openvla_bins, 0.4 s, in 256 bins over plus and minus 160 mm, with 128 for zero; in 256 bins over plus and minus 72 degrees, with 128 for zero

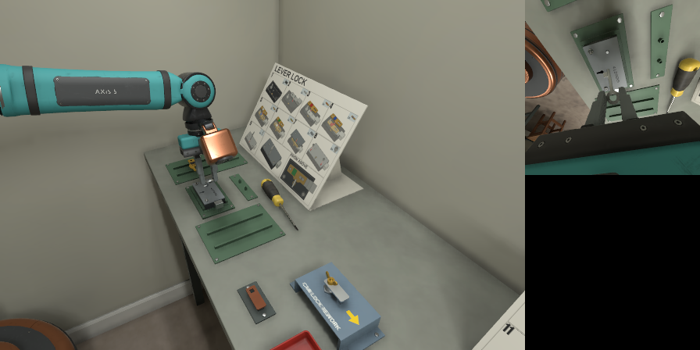R -141 7 854, 10 93 35, 90 -23 36, 23. Camera 574, -2 -82 -57

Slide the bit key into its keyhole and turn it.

116 122 135 89 141 115 0
